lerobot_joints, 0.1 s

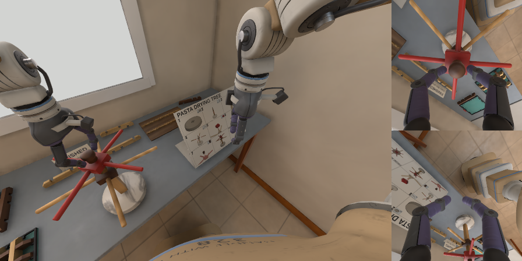R joints 148 26 -120 122 -61 42 26, 310 -205 336, 0 0 -100, -92 39 0, 22, tips 0 -20 146, 0 19 147. L joints 132 22 -118 102 -72 34 149, 389 208 300, 0 0 -100, -96 30 0, 40, tips 0 28 146, 0 -28 147. Torso joints 522. Base. Camera 97 -24 613, 67 -21 -71, -29 -96 0
{"right_j1.pos": 148.4, "right_j2.pos": 25.6, "right_j3.pos": -120.3, "right_j4.pos": 121.7, "right_j5.pos": -60.9, "right_j6.pos": 41.9, "right_j7.pos": 26.2, "right_grip.pos": 17, "right_thumb_x.pos": 0.0, "right_thumb_y.pos": -19.6, "right_thumb_z.pos": 146.0, "right_index_x.pos": 0.0, "right_index_y.pos": 18.9, "right_index_z.pos": 146.7, "left_j1.pos": 131.9, "left_j2.pos": 22.1, "left_j3.pos": -117.5, "left_j4.pos": 101.7, "left_j5.pos": -72.3, "left_j6.pos": 34.3, "left_j7.pos": 148.6, "left_grip.pos": 32, "left_thumb_x.pos": 0.0, "left_thumb_y.pos": 28.4, "left_thumb_z.pos": 146.0, "left_index_x.pos": 0.0, "left_index_y.pos": -28.0, "left_index_z.pos": 146.8, "t1.pos": 521.8, "forward.pos": 0.0, "left.pos": 0.0, "turn_left.pos": 0.0}

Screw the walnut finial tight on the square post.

{"right_j1.pos": 148.4, "right_j2.pos": 25.6, "right_j3.pos": -120.3, "right_j4.pos": 121.7, "right_j5.pos": -60.9, "right_j6.pos": 41.9, "right_j7.pos": 26.2, "right_grip.pos": 17, "right_thumb_x.pos": 0.0, "right_thumb_y.pos": -20.0, "right_thumb_z.pos": 146.0, "right_index_x.pos": 0.0, "right_index_y.pos": 19.0, "right_index_z.pos": 146.6, "left_j1.pos": 131.8, "left_j2.pos": 22.2, "left_j3.pos": -117.3, "left_j4.pos": 101.7, "left_j5.pos": -72.6, "left_j6.pos": 34.3, "left_j7.pos": 160.0, "left_grip.pos": 32, "left_thumb_x.pos": 0.0, "left_thumb_y.pos": 28.4, "left_thumb_z.pos": 146.0, "left_index_x.pos": 0.0, "left_index_y.pos": -28.1, "left_index_z.pos": 146.7, "t1.pos": 521.9, "forward.pos": -0.1, "left.pos": 0.1, "turn_left.pos": 0.0}
